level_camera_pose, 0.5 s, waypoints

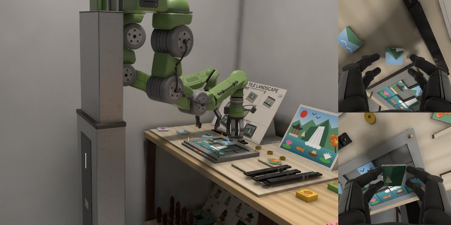R 307 491 1688, 0 100 0, 6 0 -100, 50, tips 19 -33 146, 18 33 146, -18 33 146, -18 -33 146. L 212 506 1923, -1 100 0, 99 1 -15, 65, tips 19 41 147, 18 -41 147, -18 -41 147, -18 40 147. Base. Camera 581, 1 22 97, 100 -3 0
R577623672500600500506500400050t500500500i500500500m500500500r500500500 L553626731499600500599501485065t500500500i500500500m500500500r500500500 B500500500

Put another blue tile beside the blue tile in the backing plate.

R560628686500600500545500411035t500508498i500487497m500488497r500513497 L553627731500600500599500485066t500499500i500499500r500499500
